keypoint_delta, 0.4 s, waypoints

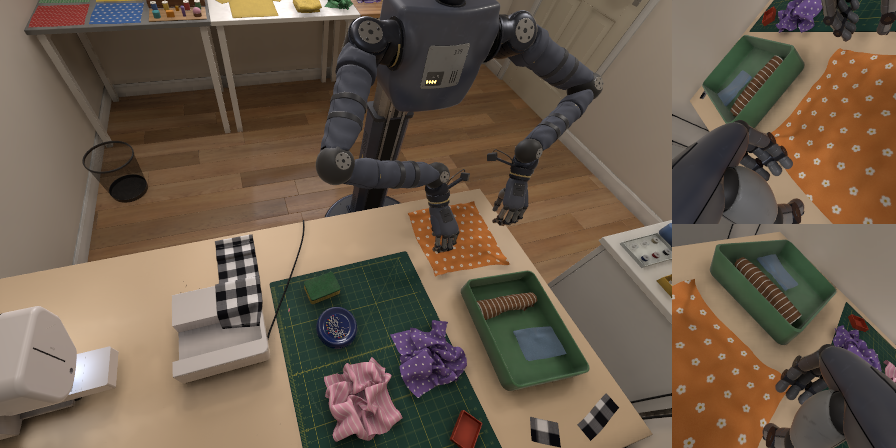R 392 845 569, 2 100 3, 42 2 -91, 35, tips 15 22 124, 21 71 125, 4 71 125, -12 72 121, -28 74 109. L 604 839 675, 0 100 6, 13 -6 99, 33, tips 15 -23 124, 21 -71 126, 4 -71 126, -13 -72 122, -28 -74 109. Base. Camera 1677, 6 81 58, 100 -8 0

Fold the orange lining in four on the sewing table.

R491514537508500493501498499t500500500i500500500m500501500r500500500l500499500 L495520492477503489505497480t500500500i500500500m500500500r500499500l500499500 B500500500
